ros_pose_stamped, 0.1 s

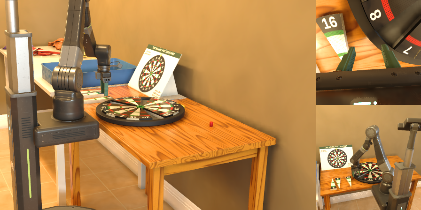R 342 252 76, 0 0 -100, -10 -99 0, 54. Base. Camera -535 -2010 700, 45 85 -28, 88 -47 2
pose: {position: {x: 0.3425, y: 0.2516, z: 0.0762}, orientation: {x: 0.999, y: -0.050, z: 0.000, w: 0.002}}
gripper: {position: 0.0541}
base: {forward: 0.0000, left: 0.0000, turn_left: 0.000}

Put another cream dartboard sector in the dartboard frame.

pose: {position: {x: 0.3453, y: 0.3028, z: 0.0706}, orientation: {x: 1.000, y: -0.017, z: 0.000, w: 0.001}}
base: {forward: -0.0002, left: 0.0000, turn_left: 0.000}
